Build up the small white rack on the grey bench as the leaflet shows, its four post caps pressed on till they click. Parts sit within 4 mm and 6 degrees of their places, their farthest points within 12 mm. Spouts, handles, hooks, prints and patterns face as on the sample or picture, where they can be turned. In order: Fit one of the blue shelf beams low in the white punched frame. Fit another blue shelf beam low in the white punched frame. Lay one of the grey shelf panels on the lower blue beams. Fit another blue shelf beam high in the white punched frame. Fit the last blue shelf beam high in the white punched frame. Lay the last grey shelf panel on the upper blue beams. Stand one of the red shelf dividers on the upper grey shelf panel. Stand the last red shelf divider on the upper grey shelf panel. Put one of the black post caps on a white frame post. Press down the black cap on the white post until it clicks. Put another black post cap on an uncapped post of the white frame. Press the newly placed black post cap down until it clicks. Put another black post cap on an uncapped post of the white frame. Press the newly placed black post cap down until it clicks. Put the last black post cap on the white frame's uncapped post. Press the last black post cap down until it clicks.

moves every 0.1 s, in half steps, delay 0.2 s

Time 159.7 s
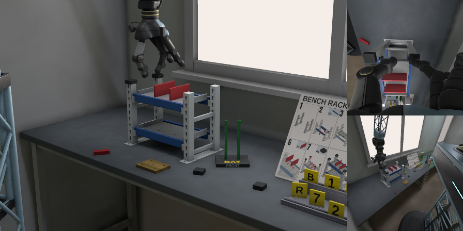C516 R484595712501600501569499573037t500467676i530624657m500527675r470618663e454423669

Rm500515509
R493538492m500516509r500505496
Rm500518509
Rr500506495
Rm500519508r500505496
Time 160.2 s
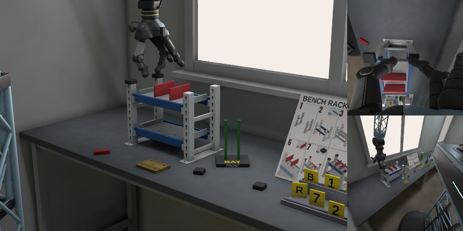C516 R484595712501600502569498573035t500467676i530624657m500525676r470616664e454423669

R493538492m500520508r500504496
R493526492
R495512494m500521508
R497502498
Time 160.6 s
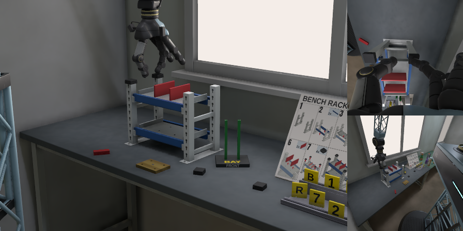C516 R484595712501600502569498573036t500467676i530624657m500526676r470623659e454423669

R500494500m500519504
R502482501
R502472497498502503500
R500472480498506503500m500491496
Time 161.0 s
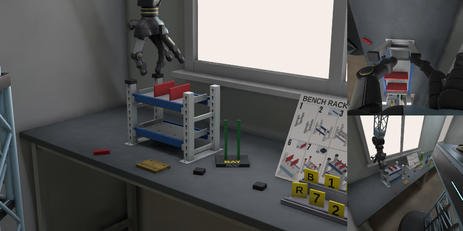C516 R483593711499600500569500573047t500467676i530624657m500538683r470624657e453421668

R501480460499512502500m500485495
R504494435504522498500m500487496
R506504411509530495500
R507510392519534489500m500497499
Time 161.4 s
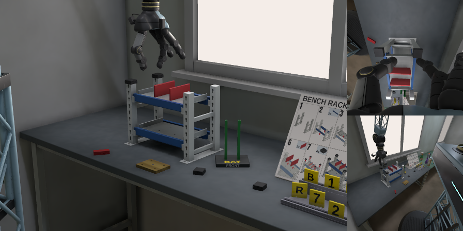C516 R484588707498600499572502569047t500467676i530624657m500537680r470624657e453416665

R507512386525534484500
R508512388529532482500
R512510393530530480500
R516508394531530479500e563514402
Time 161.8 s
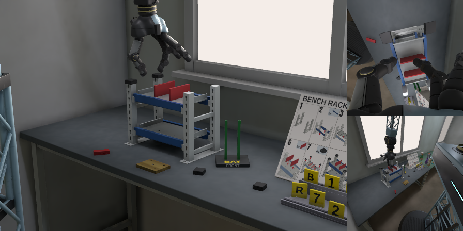C516 R485590686507599511586488550041t500467676i530624657m500531678r470624657e458410653

R522506393533530477500
R529506394530532478500
R537508392525534481500
R545522399519534489500
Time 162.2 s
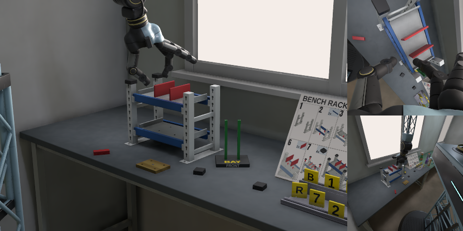C516 R489591663527592529591466524041t500467676i530624657m500531678r470624657e471412632

R550538409512534497500
R554556423505532506500
R557572436499530517500
R559582447492530527500
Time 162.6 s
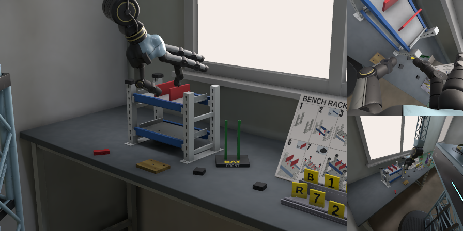C516 R499595642543584533590456495041t500467676i530624657m500531678r470624657e483422612

R559588457487528533500
R556590467483524538500
R553590470481520541500
R544586476481516538500
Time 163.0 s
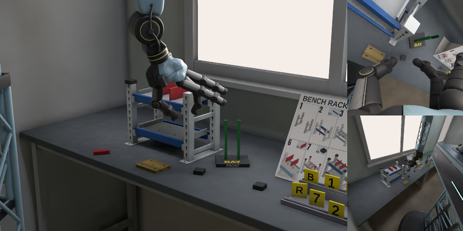C516 R511613629533592521593472476041t500467676i530624657m500531678r470624657e489434604

R532582484483512535500
R519570492486506527500
R508554496488502519500
R503532500493500510500
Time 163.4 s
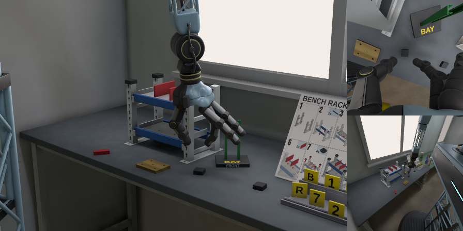C516 R520632624506600506594496466041t500467676i530624657m500531678r470624657e493450610

R500512503
hold
hold
hold
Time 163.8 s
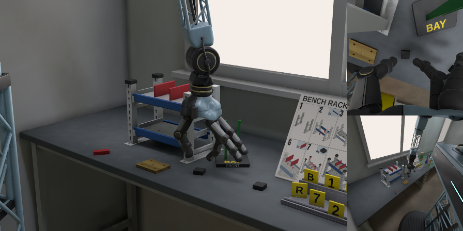C516 R521640623497600501594503465041t500467676i530624657m500531678r470624657e494459615

hold
R500512500
R498524499
R497530500
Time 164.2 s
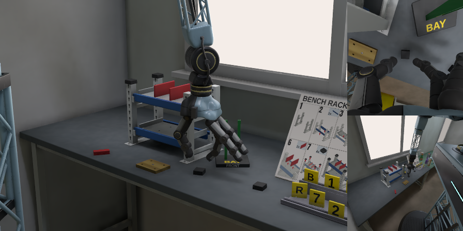C516 R521640623497600501594503465041t500467676i530624657m500531678r470624657e494459615

R497528500
R500526500
R500524500498500499500t500501500m500499500
R498522499t500504500m500496500
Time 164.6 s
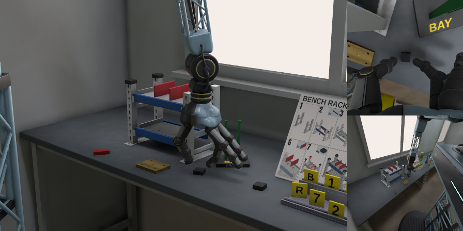C516 R521646623497600501594503465041t500467676i530624657m500531678r470624657e494465615

R499518502
R499512502t500504500m500496500
Rt500504500m500496500
Rt500504501m500496501
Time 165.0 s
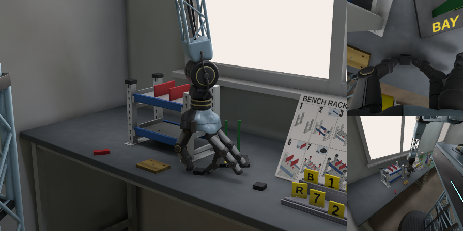C516 R521651623498600500594502465035t500470675i530624657m500528678r470624657e494469616

Rt500502499i500499500m500496499r500499501
Rt500510497i500495505m500483495r500495505
R497502500t500513496i500493506m500479493r500493506
R498494499t500514496i500492506m500480493r500493506
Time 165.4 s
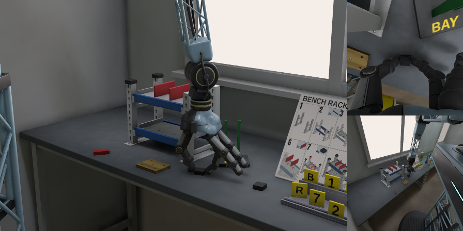C516 R522651623498600500594501465029t500473676i530624658m500525678r470624657e494470617

R500486500t500513496i500492506m500482494r500492506
R499480502t500511496i500492506m500484494r500492506
R499476502t500510497i500492505m500485495r500492506
R500478500t500508497i500492505m500487496r500492505
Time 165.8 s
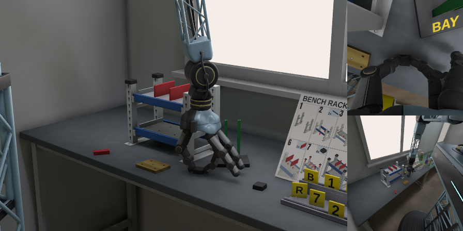C516 R521650623498600500594502465024t500475675i530615665m500522677r470616664e494468616

R500482500i500492505m500488496r500493504
Rt500507498i500492505m500489497r500495503
Ri500492504r500494503
Rr500494503
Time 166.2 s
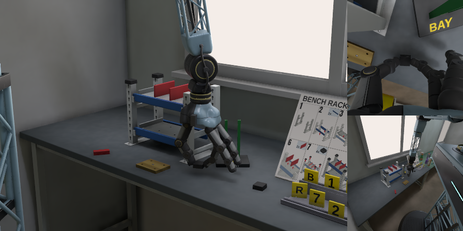C516 R521645623498600500594502465024t500475675i530605671m500522677r470606671e494464616

Ri500496502m500490497
R500496500t500506498i500497501m500491497r500496502
R500482500t500505498i500497501m500492497r500496502
R503466502
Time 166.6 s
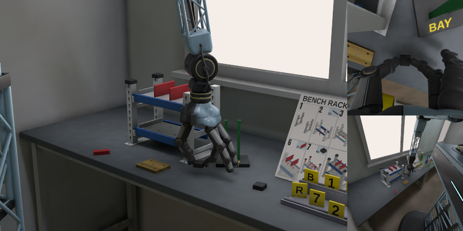C516 R521645623498600500594502465024t500475675i530597675m500522678r470600674e494464616

R510442507500504500500r500497501
R517424513500506500500t500506498m500491497
R529406518500506500500t500508498m500489497
R535398520502508501500m500488496
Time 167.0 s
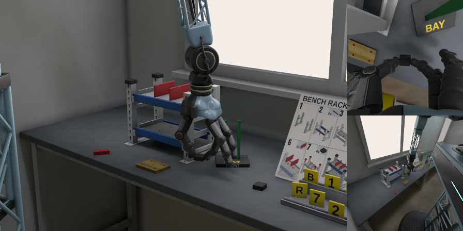C516 R522638624498600500593502464025t500474675i530594676m500522677r470596676e493457617

R538394527502512501500t500509497
R535398537500514500500
R529408558500516500500t500508498
R521420574499518502500m500489497e467448546
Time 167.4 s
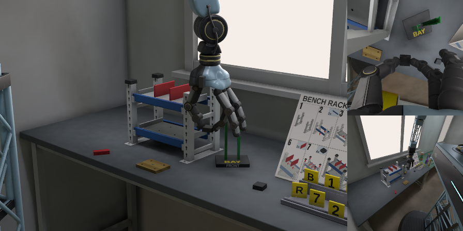C516 R529616628498600501591502458024t500475675i530594676m500522677r470594676e489440618

R513432588499520502500t500507498e467462556
R507442596500520500500m500490497e466470564
R503454604500520500500t500506498m500490497e465482572
R504466606502518501500m500491497e468496571
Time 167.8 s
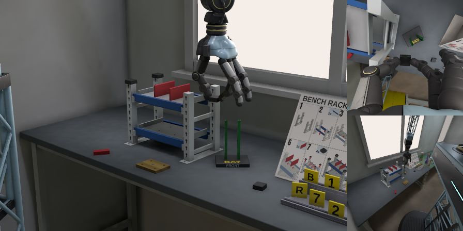C516 R534599643498600501584502446024t500475675i530594676m500523678r470595676e482428627

R508480597502516501500t500505499m500492498e474508563
R510494579500514500500e484518551
R507512546500508500500m500493498
R503524520500504500500t500504499i500502499m500494498r500502499
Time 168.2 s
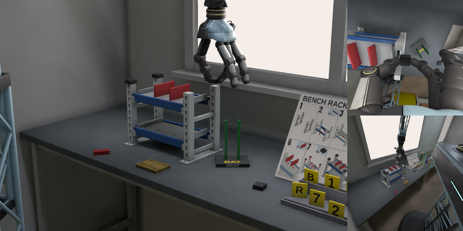C516 R535591666498600502576503435025t500475675i530594676m500523678r470595676e475426642

R502518504i500504498r500504498
Rt500503499i500506497m500496499r500506497
Ri500508497r500507496
Ri500508496m500496499r500507496
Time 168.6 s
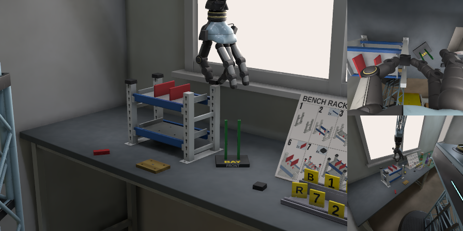C516 R536594672498600501572502431025t500475676i530596675m500523678r470596676e474431647

Rt500502499i500506497r500507496
Ri500505497m500496499r500506497
hold
Rt500503499
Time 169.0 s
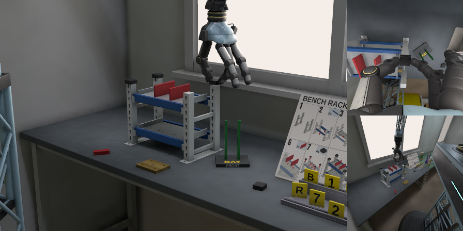C516 R536594672498600502573502431026t500474676i530605671m500523678r470604671e474431647

Rt500504499i500499500m500494498r500499501
R500504500t500505499i500496502r500496502
R497506500501498498500i500495503m500493498r500494503
R497508500i500495503r500495503
R499508502
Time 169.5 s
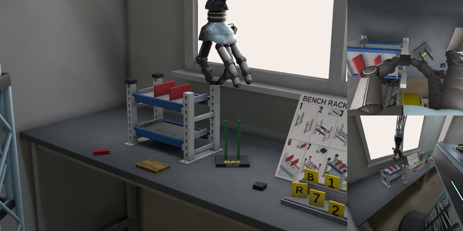C516 R536594672498600502573502431025t500474676i530606670m500523678r470607670e474431647

R499508502
R500508500t500503499i500501499m500495499r500501500
R500508500i500503498r500502499
R500506500i500504498m500496499r500503498
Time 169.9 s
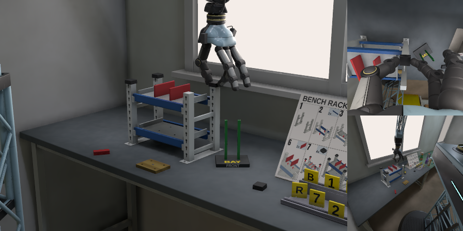C516 R536596672499600502573502432025t500475676i530602673m500523678r470602673e475432647

R500504500i500505497r500504497
Rt500502499i500505497r500505497
Ri500505497m500497499r500505497
Ri500504497r500504497
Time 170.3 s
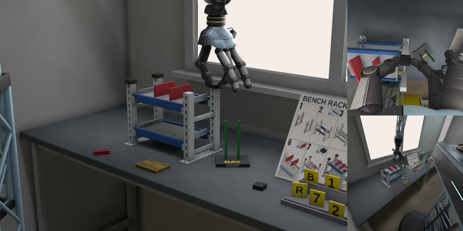C516 R536597672499600502573502432026t500475676i530606671m500523678r470605671e475433647

Rt500504499i500502499m500495498r500502499
Rt500505499i500498501m500493498r500498501
Rt500504499i500496503m500494498r500496502
Rt500501500i500499501m500498500r500499501
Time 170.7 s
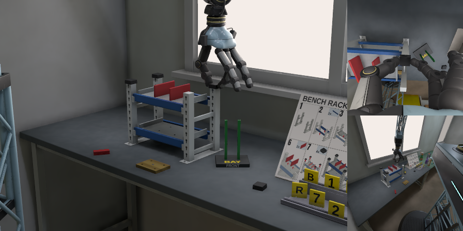C516 R536598672499600502573502432025t500474676i530611667m500523678r470611668e475433647

Rt500499500i500502499m500501500r500502499
hold
R500500500t500499500i500501499m500501500r500501499
Rt500498500m500501500
Rt500496500m500504500
Rt500494500i500505496m500506500r500505497
Rt500496500i500510493r500510493
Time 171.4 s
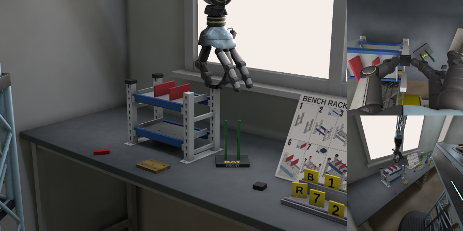C516 R536598672499600502573502432029t500473676i530610668m500525678r470610668e475433647

Ri500511492r500511492
R498498499t500499500i500509493r500508493
R498488499r500505496
R499478502i500503497r500503497
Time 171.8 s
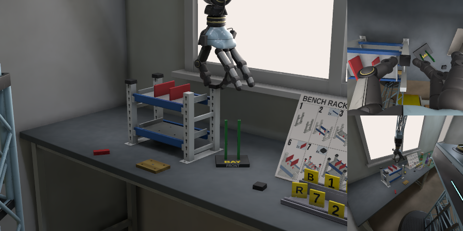C516 R536598672499600502573502432039t500468676i530619662m500530678r470619662e475433647

R495476506i500502498r500502498
R486480512
R477490520r500504496
R472498526r500505496
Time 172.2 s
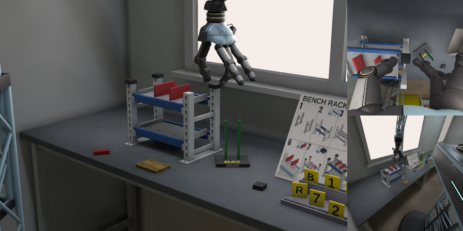C516 R536594673499600502573502432040t500468676i530624657m500531678r470622659e474430647

R479504521
R490510510r500503497
R498514503
R499516502
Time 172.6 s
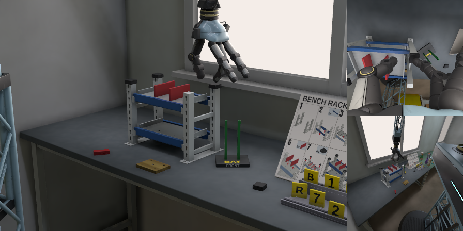C516 R531593677499600502573502432040t500468676i530624657m500531678r470624658e471428650

R498520503m500501501
R498526503502500501500
R498530503
R495532504m500503504
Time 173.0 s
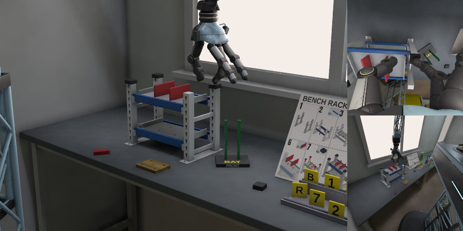C516 R531595677500600502573501432039t500468676i530624657m500529676r470625657e471430651

R494532505
Rm500505506
Rm500506507
hold
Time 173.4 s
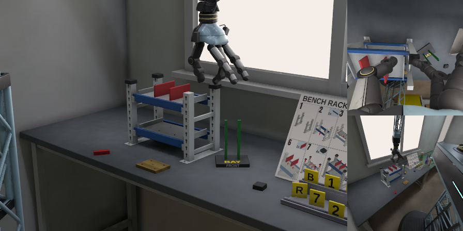C516 R531595677501600501573500431037t500468676i530624657m500528674r470625657e471431653

R494530505m500507508
R494522505m500508507
R495512504m500509507
R495502504m500509506
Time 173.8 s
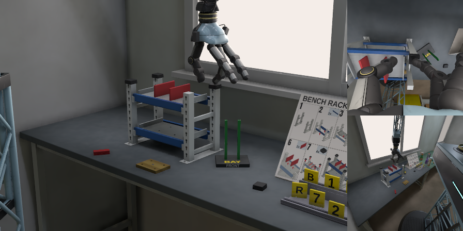C516 R531595677501600500573499431037t500468676i530624657m500528676r470625657e470431653

R499494502m500509505
R500482500
R502472494m500505501
R503468480504506495500m500497497
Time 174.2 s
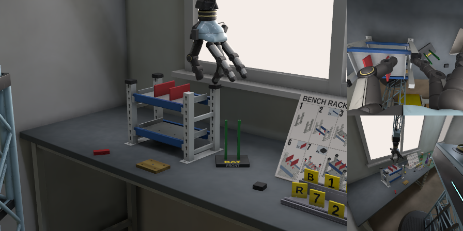C516 R530593678500600501573501432042t500468676i530624657m500533682r470625657e470429652

R505476461507514488500m500494495
R510494435511526479500m500495496
R516512411516536472500
R520526402519540469500
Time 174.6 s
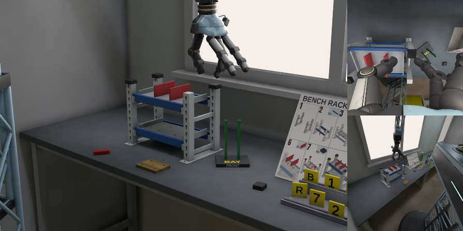C516 R531588674504600504570500428042t500468676i530624657m500533680r470625657e469422648

R524534403517540468500
R529544406519542469500e555532389
R532554409521544473500e559552384
R535560408519546482500e557566387
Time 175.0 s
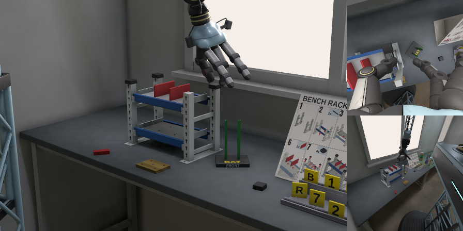C516 R536592654528595511547497412040t500468676i530624657m500531678r470625657e477419630

R539564404518546493500e548568395
R542566403515546507500e535564421
R543566405510546520500e525560454
R544564407508544529500e518554493
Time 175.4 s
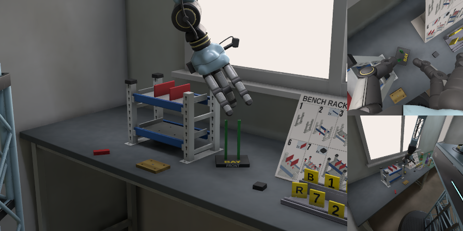C516 R544605634544589511514505401040t500468676i530624657m500531678r470625657e488432607

R539560417506542535500e513556533
R538554418502540537500e511568554
R539554419502540537500e510586559
R540554422502540534500e514606541
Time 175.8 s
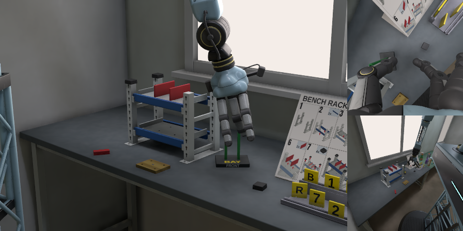C516 R553619614528596505479511403040t500468676i530624657m500531678r470625657e493444603

R533558434500532526500e512608517
R522562451499524517500e508600499
R510556475498512509500e502574497
R502540491499504502500e502546497
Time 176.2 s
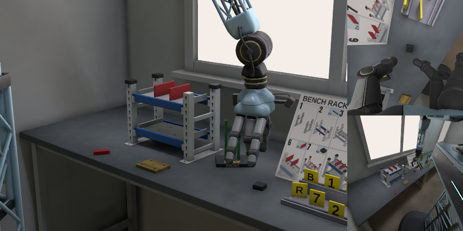C516 R561631597504600502450504413040t500468676i530624657m500531678r470625657e495465610

R498522499
hold
hold
R499500502
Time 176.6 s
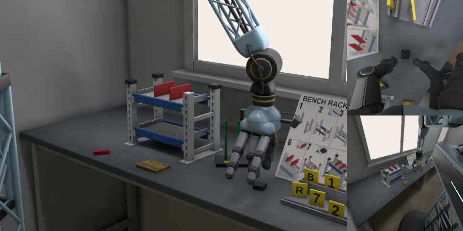C516 R562640594500600502445502416040t500468676i530624657m500531678r470625657e496477609

hold
hold
hold
R499512502
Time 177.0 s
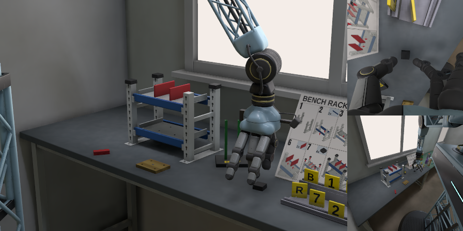C516 R562640594501600502445502416040t500468676i530624657m500531678r470625657e496477610

R499524502
R496530502500502500500
R499526502
R499526502
R500526500t500502500m500498500
